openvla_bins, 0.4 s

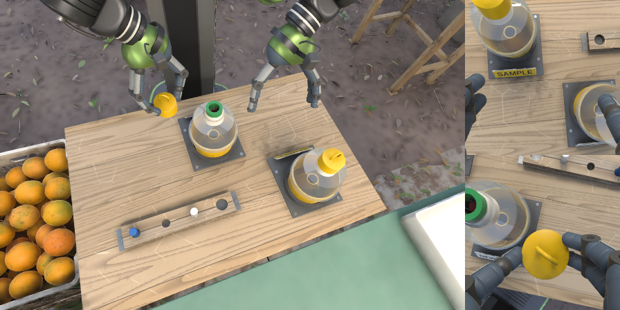R -144 -117 545, 13 70 71, -79 50 -35, 38, tips 0 -26 143, 12 28 146, -12 30 147. L 109 -113 543, 1 76 65, -98 13 -15, 120, tips 0 69 146, 12 -68 147, -12 -68 147. Camera 635, 7 -43 -90

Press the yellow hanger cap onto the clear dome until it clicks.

187 123 118 129 123 120 48 128 127 129 128 128 128 128 127 127 129 128 128 128 128 128 244 128 128 128 128 128 128 128 128 128
